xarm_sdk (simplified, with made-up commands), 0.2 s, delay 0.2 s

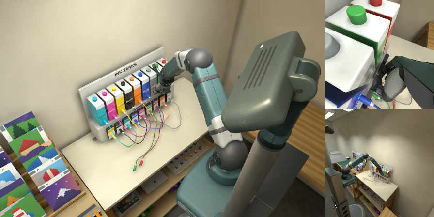R 646 -231 152, 45 45 -77, -8 -84 -54, 0, tips 18 39 106, 19 51 107, 7 43 68. Base. Camera -110 531 1197, 46 -50 -74, -73 -68 1
arm.set_servo_cartesian([645.7, -230.6, 152.1, -145.0, -19.9, -18.9])
arm.set_gripper_position(0)
arm.move_thumb(17.7, 39.5, 105.8)
arm.move_index(19.3, 51.1, 107.3)
arm.move_middle(6.5, 43.5, 68.1)
base.move(0.0, 0.0, 0.0)

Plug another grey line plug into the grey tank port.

arm.set_servo_cartesian([650.0, -230.7, 152.9, -145.0, -19.9, -18.9])
arm.move_thumb(18.3, 41.2, 105.0)
arm.move_index(20.0, 49.1, 106.3)
arm.move_middle(6.5, 43.4, 67.9)
base.move(0.2, 0.0, 0.0)
